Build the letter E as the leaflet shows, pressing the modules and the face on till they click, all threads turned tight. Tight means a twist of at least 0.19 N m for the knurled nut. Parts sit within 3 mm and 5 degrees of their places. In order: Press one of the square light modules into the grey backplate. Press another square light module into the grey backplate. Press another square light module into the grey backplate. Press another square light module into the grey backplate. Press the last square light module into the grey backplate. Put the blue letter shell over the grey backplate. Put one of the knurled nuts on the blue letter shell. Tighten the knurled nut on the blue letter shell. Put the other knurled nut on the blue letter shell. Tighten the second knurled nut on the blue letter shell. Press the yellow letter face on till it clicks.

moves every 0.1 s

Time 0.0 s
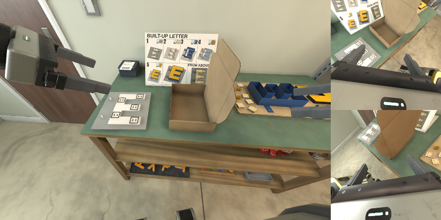C546 R579552306436558550567511574110e617567224 L462538314563562547556506417110e389560263 E491546

hold
R501503503500501500500
R504507507500504499492
R508515515499508499500
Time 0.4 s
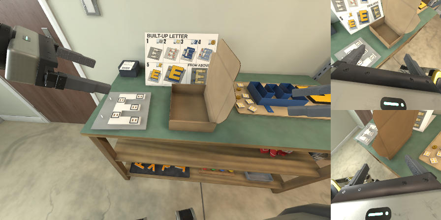C546 R580553308437558552569511572102e617567224 L462538314563562547556506417110e389560263 E491546

R512524524498512498494
R516531531498515497500
R518535534498517497494
R519535535498518497500
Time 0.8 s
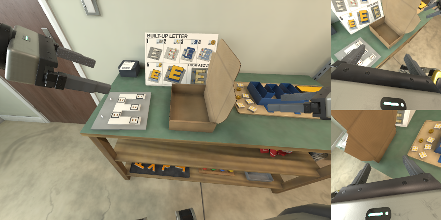C546 R587568322453563563584510553090e617567224 L462538314563562547556506417110e389560263 E491546

R518534535498519497494
R518531534498519498500
R517529532498519498494
R517527531498519498500
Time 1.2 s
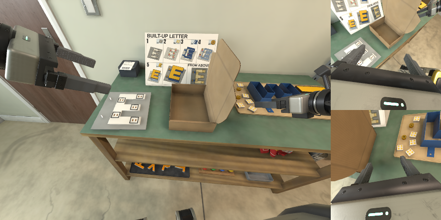C546 R594582337474566570596509527078e619565228 L462538314563562547556506417110e389560263 E491546

R516525530498519498495
R516522529498519498500
R515520528497519499494e507488528
R514518527497519499500
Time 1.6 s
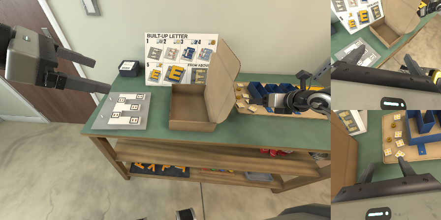C546 R601592349495570571600507499067e622561239 L462538314563562547556506417110e389561263 E491546

R514515525497519499495
R513512523498519499500
R513509521498519499494
R513506519498519500500
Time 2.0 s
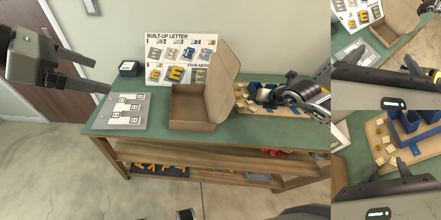C546 R607597359516572567595506471056e622559252 L462539314563562547556506417110e389561263 E491546

R512504518498518500494
R510502517498518500500
R509499515498518500495
R508497514498518500500
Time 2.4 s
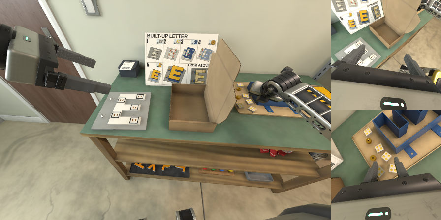C546 R611597366533575558584505446045e615566265 L462539314563562547556506417110e389560263 E491546

R508496513497519500497
R507493512498519501500e485499530
R506491510498518501500e491488528
R507489508498518500500e492484527
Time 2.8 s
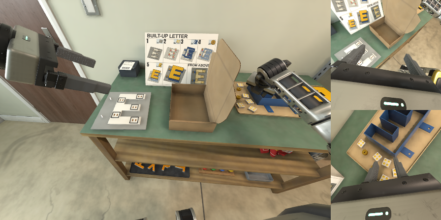C546 R614594371547577543565503424042e608566277 L462538314563562547556506417110e389560264 E491546

R506488508498518500500e490485526
R505489507499518501500e489485525
R504492506499518502500e488484524
R504499505498518502500e486485522
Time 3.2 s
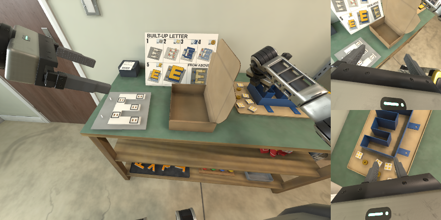C546 R617590374555579527542502409042e604559289 L462538314563562547556506417110e389560264 E491546

R503507504498518501500e484488521
R502517502499518501500e485491518
R501525501499516502500e484494516
R500525500499512502500e486497512
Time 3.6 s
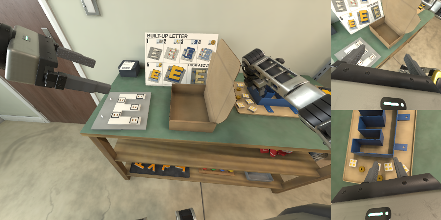C546 R617598375558581511518500402042e597555297 L462538314563562547556506417110e389561263 E491546

R500519500500508501500e490499508
R500511500500504500500e494500504
hold
hold
hold
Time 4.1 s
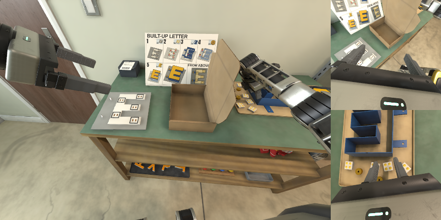C546 R617602375559581507512500401042e593555299 L462539314563562547556506417110e389561263 E491546

hold
R500505500
R499511501
R498518501500500501500e497500503
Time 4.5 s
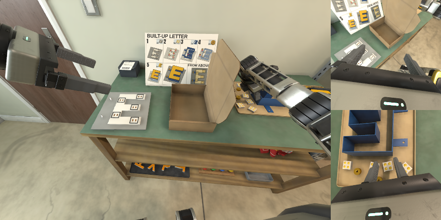C546 R617604375559581507512500401042e593556299 L462539314563562547556506417110e389561263 E491546

R498521500e498499502
R500517500e498500501
R500512500e498501501
R500505500
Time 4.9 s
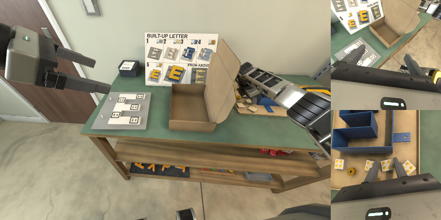C546 R617612375558581507512500401042e592555300 L462538314563562547556506417110e389560263 E491546

hold
hold
R500500500500500500460
R500500500500500500460
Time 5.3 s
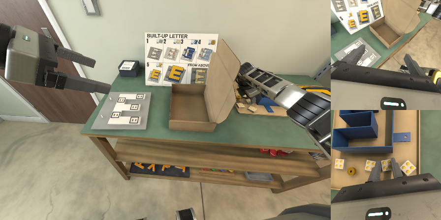C546 R617611375558581508512500401010e592555300 L462538314563562547556506417110e389560264 E491546

R500501500500500500471
hold
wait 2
R500501500500500500540
R500501500500500500540
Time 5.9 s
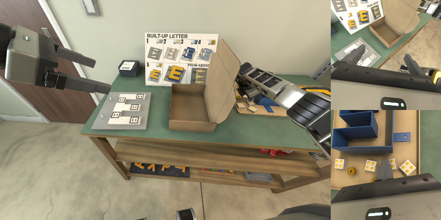C546 R617612375558581508512500401012e592555300 L462538314563562547556506417110e389560264 E491546

R501501500500500500534
hold
hold
hold
R500499500
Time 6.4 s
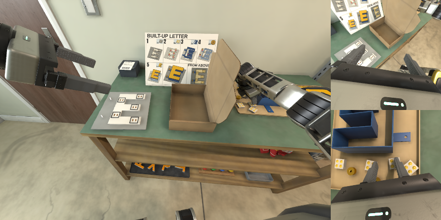C546 R617612375558581507512500401046e592555300 L462538314563562547556506417110e389560264 E491546

R500494500
R501487500
R501479500
R500479500
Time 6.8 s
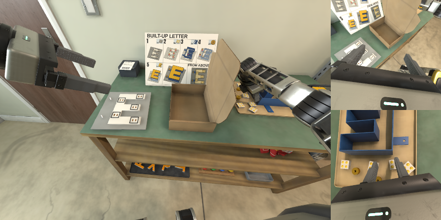C546 R617605375558581508512500401046e594553300 L462538314563562547556506417110e389560264 E491546

R500484500
R500491500499500500500
R500496500
hold
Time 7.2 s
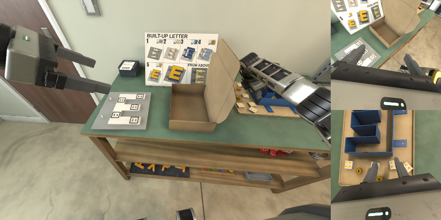C546 R617602375558581507512500401046e595552300 L462538314563562547556506417110e389560263 E491546

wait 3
R500499500500498500500
R500498500500495499500
R500496500501491498500
R500495500501487498500
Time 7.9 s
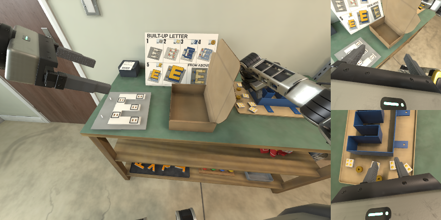C546 R617601375559580512520500402046e598552298 L462538314563562547556506417110e389560263 E491546

R500493500500484498500
R500492500501483498500
R500492500501483497500
R501493500501482497500
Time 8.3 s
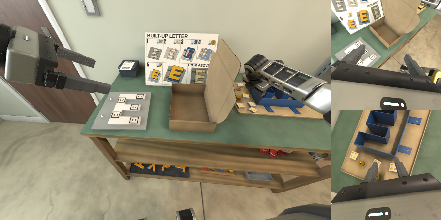C546 R617598375557578525541500409046e606550291 L462538314563562547556506417110e389560263 E491546

R500493500501482498500
R500494499502482498497
R499495498502482498497
R499497497502483498500
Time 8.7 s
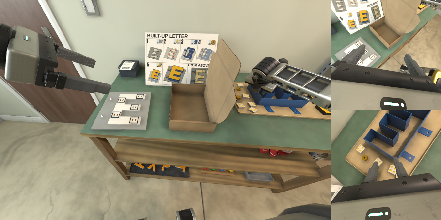C546 R617595375550575544567500425043e613547282 L462538314563562547556506417110e389560264 E491546

R499499497502483498500
R499500496502482498500
R499500495502482499500
R499500495502482499500
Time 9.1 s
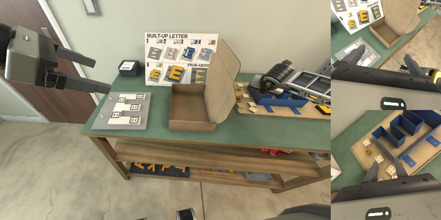C546 R616594373538572558584500446043e620544274 L462538314563562547556506417110e389560263 E491546

R499500496503482499500
R498500496503482499500
R499503497502483499500
R499505498502483500500
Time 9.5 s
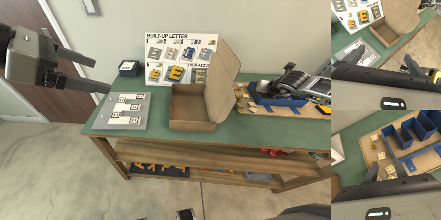C546 R616595371522569569595500470043e624539266 L462538314563562547556506417110e389560264 E491546

R500508498503482500500
R500510499503482500500
R500511500503483500500
R501511500502486500500
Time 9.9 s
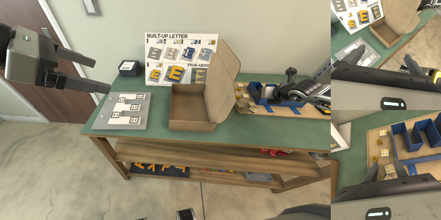C546 R615599371503566575600500496043e625538263 L462538314563562547556506417110e389560264 E491546

R500510499502490500500
R500508500501493500500
hold
hold
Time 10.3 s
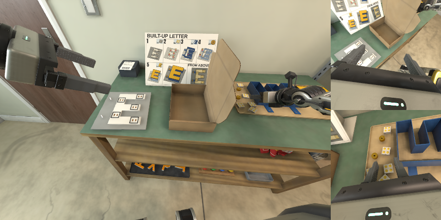C546 R616602371495565576600500507043e625538263 L462538314563562547556506417110e389560264 E491546

hold
hold
hold
R500505500
R500512500
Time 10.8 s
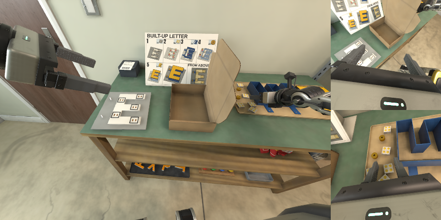C546 R616604371495565576600500507043e625538263 L462538314563562547556506417110e389560264 E491546

R500519500
R500522500501500499500
R499519499
R500513499
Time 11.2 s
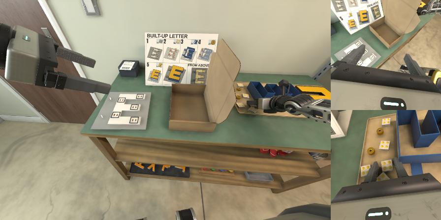C546 R615612371495564577600499507043e624542265 L462538314563562547556506417110e389560263 E491546

R500506500
hold
hold
R500500500500500500460
R500500500500500500460
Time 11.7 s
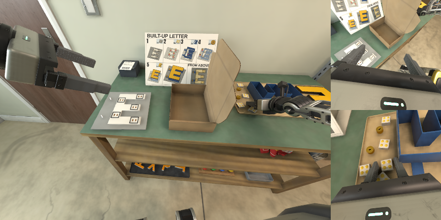C546 R615613371495564577600499507042e623543265 L462538314563562547556506417110e389560263 E491546

R500500500500500500460
hold
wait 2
R500493500500501500500 L496497498
R501484500 L491493496499500500500
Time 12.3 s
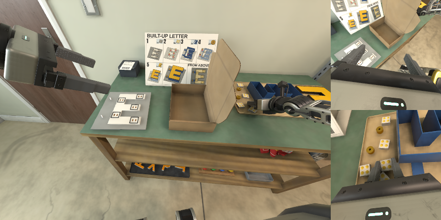C546 R615612371495564577600499506031e623542265 L461538314563562547556506417110e389560263 E491546

R501471500500501500500 L482488494498500500500
R499460501500502501500 L475484491497500500500
R499452500500503500500 L472481490496500499500
R500447500500503500500 L473481490496500499500
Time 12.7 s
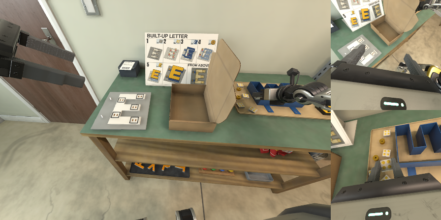C546 R616596371498564577600500503031e626536261 L452531310563563545556502417110e384556260 E491546

R500446500500503500500 L480486493
R500447500500502500500 L488491495499500500500
R499447501500503500500 L495496498
R498447501499503500500
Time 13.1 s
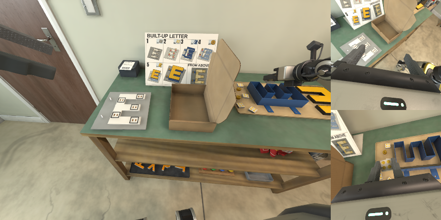C546 R616572371501564577600500499031e627531257 L445527308564564543556500417110e382553258 E491546

R495447500499503500500
R492448499499503500500
R487449498499504500500
R481452497499504500500
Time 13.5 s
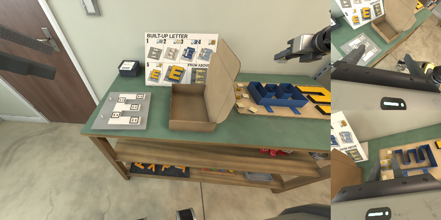C546 R612549370505565576600500494031e626531261 L446527308564564543556500417110e382553258 E491546

R472459495498504500500e493501523
R463466494497504500500e490500528 Le501500501
R456474493497504500500
R452480492496504501500
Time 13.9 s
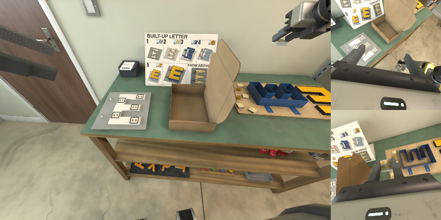C546 R597533367509568573599499488031e622532272 L446527308564564543556500417110e382553258 E491546

R451484491496504501500
R450486491497503500500
R449489491498503500500
R448492491498504500500
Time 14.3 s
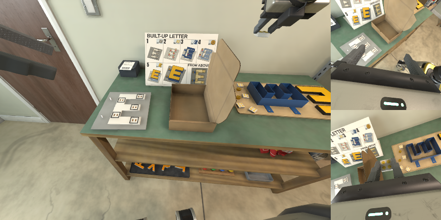C546 R577527364512571570599499484031e612531288 L446527308564564543556500417110e382553258 E491546

R448495491499504501500e473488529 Le500500500
R448499491500503501500e476481522
R448502490500503500500e476477519
R448506490501503500500e474474517
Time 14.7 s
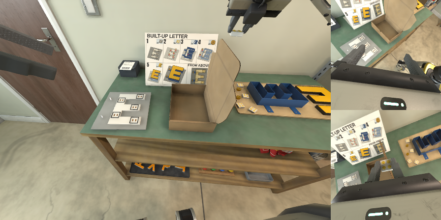C546 R552526359516572568597500477031e600524299 L446527308564564543556500417110e382553258 E491546

R449509491501504500500e473473515
R449512491502504500500e470473514
R450515490502503499500e465474513
R451517490502503499500e462474511
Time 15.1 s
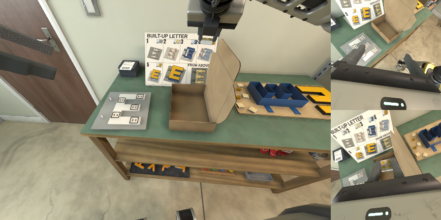C546 R529531355521569569596499471031e587512305 L446527308564564543556500417110e382553258 E491546

R452518491503503500500e458474509
R453520491504503500500e455475506
R459522492503503499500e456479503
R467522494502503499500e461485501
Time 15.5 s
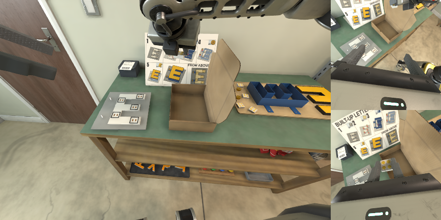C546 R512539352525566571594499467031e567501308 L446527308564564543556500417110e382553258 E491546

R481519497501502500500e476494501
R493515499
R499508499
R500503499500500500500
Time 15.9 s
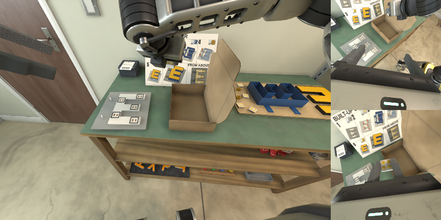C546 R504546350527565571594499465031e561500308 L446527308564564543556500417110e382553258 E491546

R500500500
hold
hold
hold
B502500504
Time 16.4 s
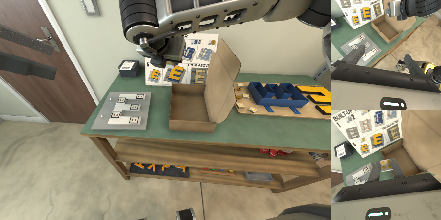C546 R505546350528564571593499464031e561500309 L446527308564564543556500417110e382553258 E491546

B508500517
B517501534
R498501501 L498501501 B526501549
B531501559
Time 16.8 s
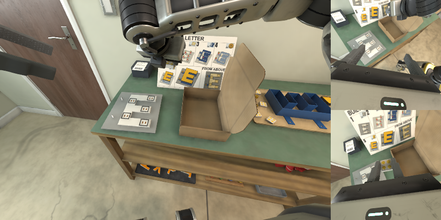C546 R504546350528564571593499465031e563500305 L445527308564564543556500417110e383553259 E491546

L499500500 B533502565
R499500500 B533502564
B530502558
R500500500 B523501546
